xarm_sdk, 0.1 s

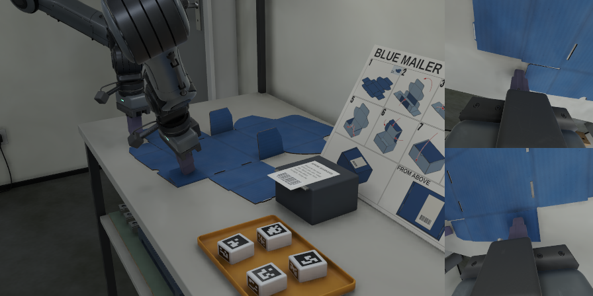R 281 -100 23, 27 29 -92, 12 -96 -26, 0. L 248 155 17, 0 0 -100, 13 -99 0, 0. Base. Camera -128 -1113 511, 41 83 -38, 89 -46 -4
right.set_servo_cartesian([281.1, -99.6, 23.4, -164.0, -17.2, 2.5])
right.set_gripper_position(0)
left.set_servo_cartesian([247.8, 155.0, 17.2, 179.8, 0.1, 7.7])
left.set_gripper_position(0)
base.move(0.0, 0.0, 0.0)

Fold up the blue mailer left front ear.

right.set_servo_cartesian([281.8, -100.2, 17.6, -164.3, -17.3, 2.5])
right.set_gripper_position(3)
left.set_servo_cartesian([249.2, 150.8, 10.2, 179.8, -0.1, 7.7])
